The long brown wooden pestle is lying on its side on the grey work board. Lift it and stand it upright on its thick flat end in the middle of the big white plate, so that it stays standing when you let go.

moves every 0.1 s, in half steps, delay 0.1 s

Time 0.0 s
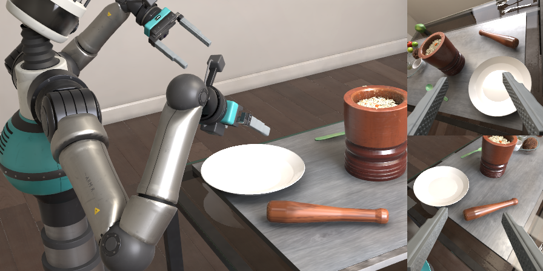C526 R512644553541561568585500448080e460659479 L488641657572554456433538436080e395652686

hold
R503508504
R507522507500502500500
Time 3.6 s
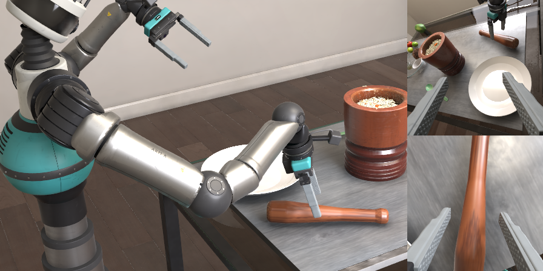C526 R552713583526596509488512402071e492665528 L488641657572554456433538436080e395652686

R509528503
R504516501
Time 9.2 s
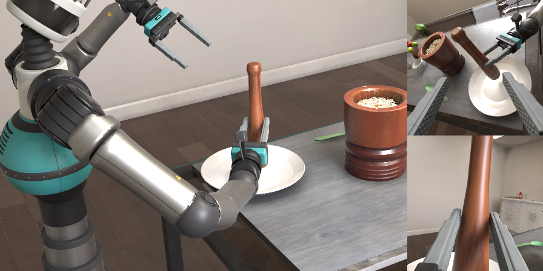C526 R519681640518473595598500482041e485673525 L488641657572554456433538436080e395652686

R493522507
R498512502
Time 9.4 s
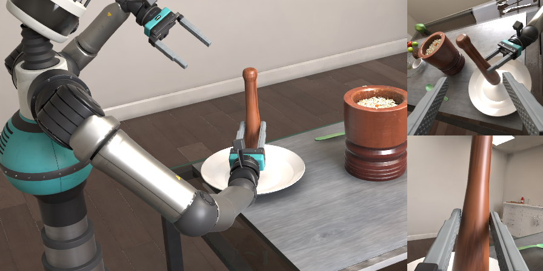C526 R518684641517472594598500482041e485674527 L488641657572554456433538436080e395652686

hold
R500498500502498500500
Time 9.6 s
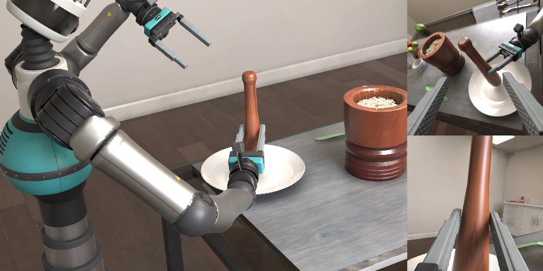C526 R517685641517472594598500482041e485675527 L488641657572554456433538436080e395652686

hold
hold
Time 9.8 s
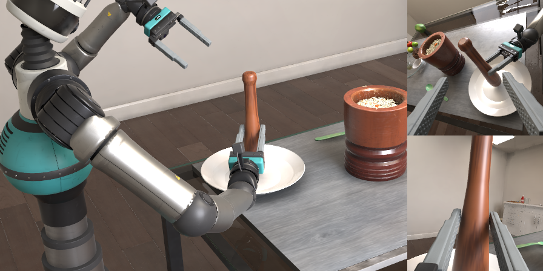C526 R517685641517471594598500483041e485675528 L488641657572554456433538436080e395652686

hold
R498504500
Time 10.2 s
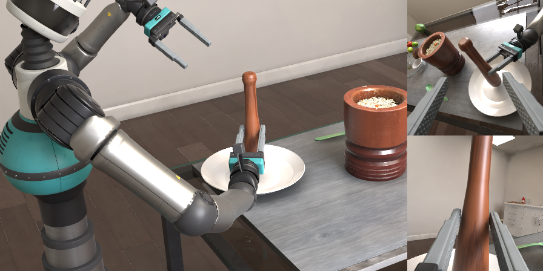C526 R517686641516471594599500483041e485675528 L488641657572554456433538436080e395652686

R496508501
R496508501502500502500
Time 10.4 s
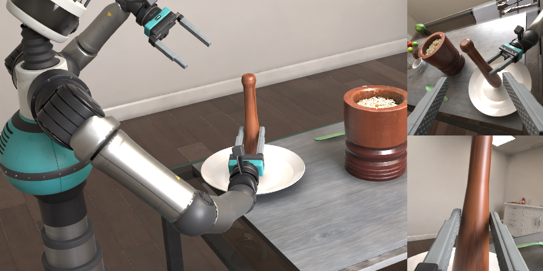C526 R517687642516471594599500483041e484675528 L488641657572554456433538436080e395652686

R498506500
R498504502
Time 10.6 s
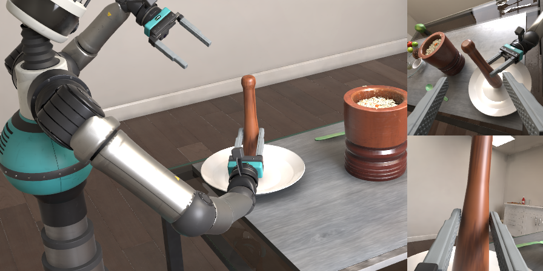C526 R516688642516470594599501483041e484676529 L488641657572554456433538436080e395652686

R500504502
R500504500
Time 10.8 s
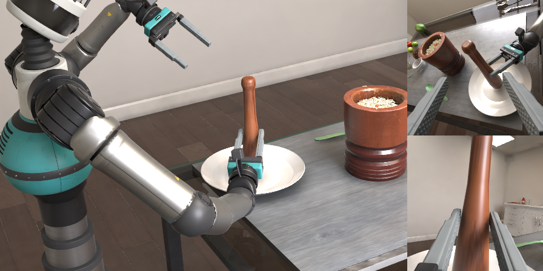C526 R516688642517470594599501483041e484676529 L488641657572554456433538436080e395652686

R500504500
R500504500
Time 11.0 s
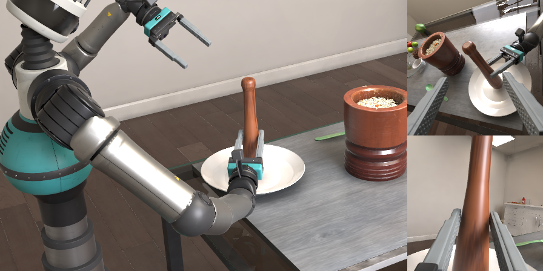C526 R516689642516470594599501483041e484676530 L488641657572554456433538436080e395652686

R500504500
R500508500
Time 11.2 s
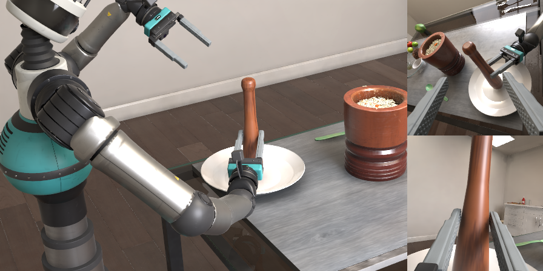C526 R516689642516469594599501483041e484676530 L488641657572554456433538436080e395652686

R500500500500500500500
hold
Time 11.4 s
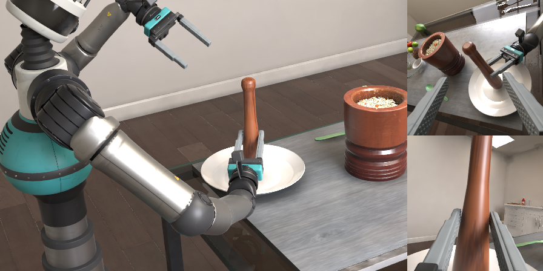C526 R516689642516469594599501483041e484676530 L488641657572554456433538436080e395652686

hold
hold
hold
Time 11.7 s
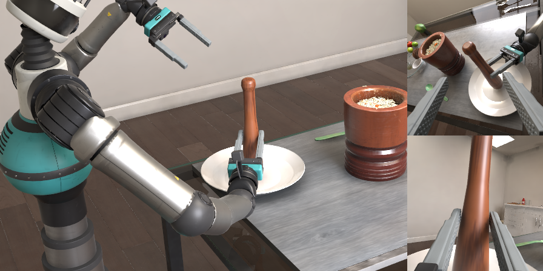C526 R516689642516469594599501483041e484676530 L488641657572554456433538436080e395652686

hold
R500500500500500500539
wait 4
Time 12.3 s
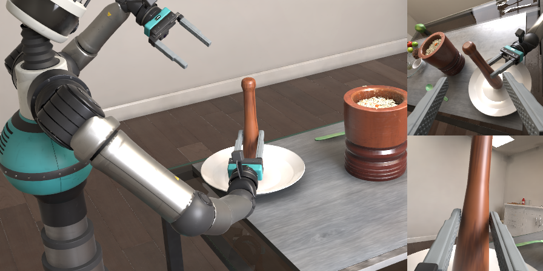C526 R516689642517469594599501483044e484676530 L488641657572554456433538436080e395652686

hold
hold
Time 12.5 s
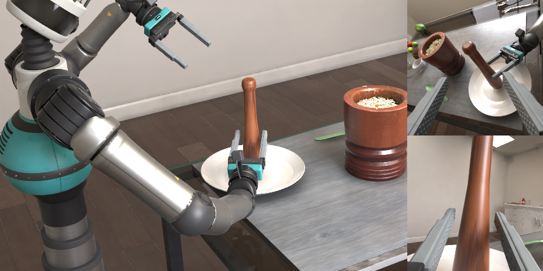C526 R516689642516469594599501483062e484676530 L488641657572554456433538436080e395652686

hold
hold
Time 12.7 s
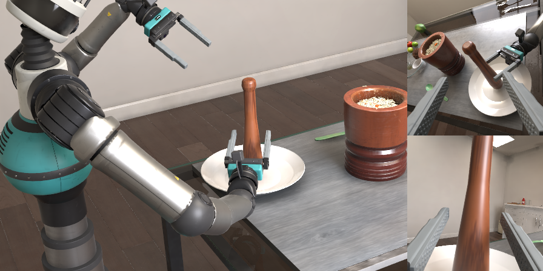C526 R516689642516469594599501483080e484676530 L488641657572554456433538436080e395652686

hold
hold
R498500490
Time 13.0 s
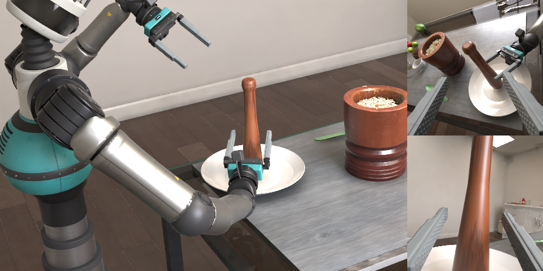C526 R516689642516469594599501483080e484676530 L488641657572554456433538436080e395652686

R496498478498502500500
R493494461494502501500
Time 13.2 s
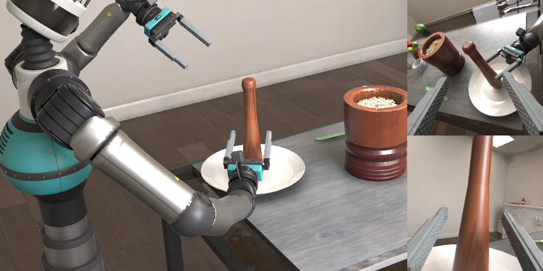C526 R516689639517470594598501482080e483676527 L488641657572554456433538436080e395652686

R488490441492500501500
R488480427482498503500
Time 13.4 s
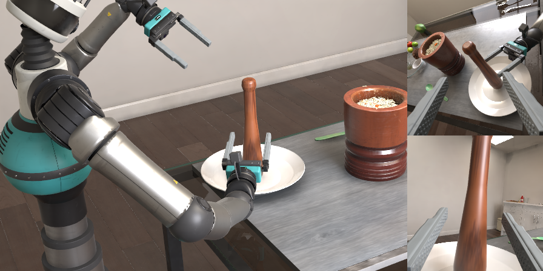C526 R515688635518472594598501482080e483676524 L488641657572554456433538436080e395652686

R487468423472500505500
R486454429466500506500
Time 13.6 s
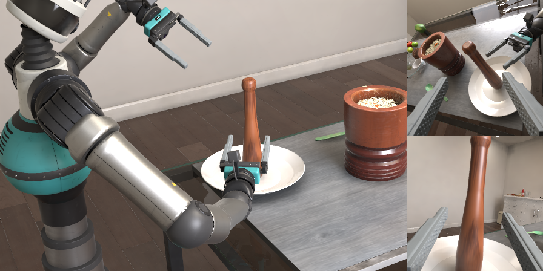C526 R514684625518483597598500482080e483668508 L488641657572554456433538436080e395652686

R484448442469498507500
R489454461477498506500
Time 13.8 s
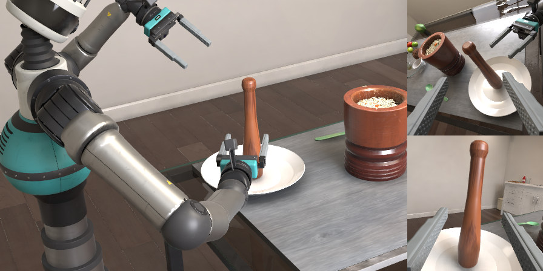C526 R512679618518496598598500482080e482660498 L488641657572554456433538436080e395652686

R492468479484500503500
R496482490492500501500
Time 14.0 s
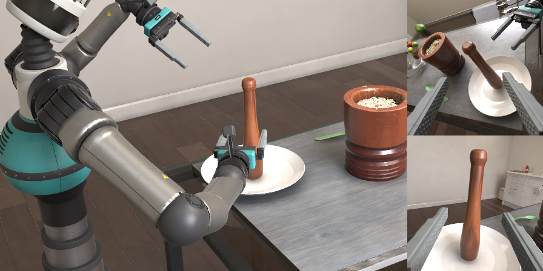C526 R512675615518503598598500482080e482656494 L488641657572554456433538436080e395652686

hold
hold
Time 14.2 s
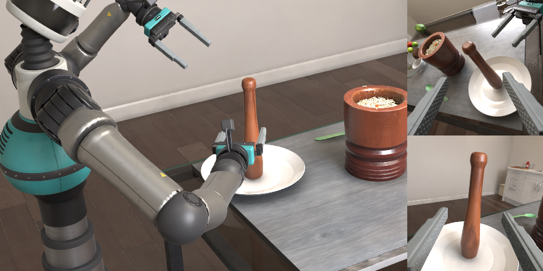C526 R512674615518505598598501482080e482655493 L488641657572554456433538436080e395652686

hold
hold
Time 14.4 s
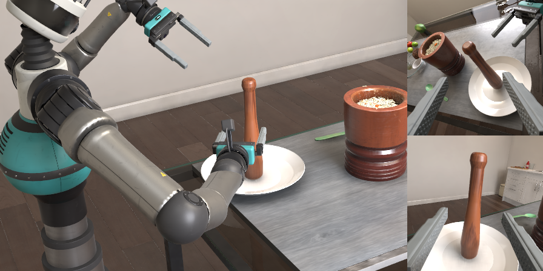C526 R512674615518504598598501482080e482655493 L488641657572554456433538436080e395652686

hold
hold
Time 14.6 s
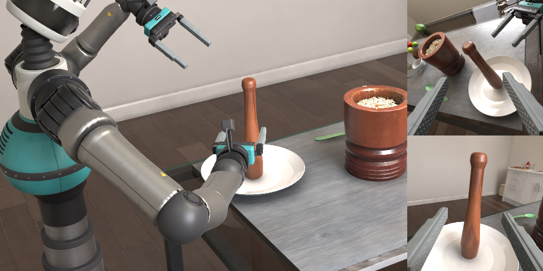C526 R512674615518504598598501482080e482655493 L488641657572554456433538436080e395652686

hold
hold
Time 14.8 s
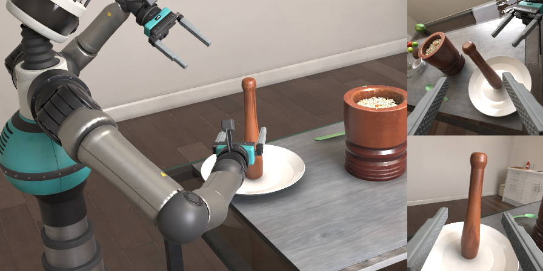C526 R512674615518504598598501482080e482655493 L488641657572554456433538436080e395652686

hold
hold
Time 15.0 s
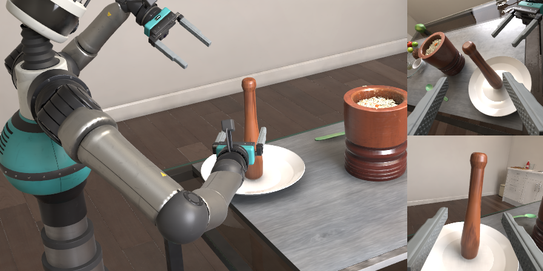C526 R512674615518504598598501482080e482655493 L488641657572554456433538436080e395652686

done
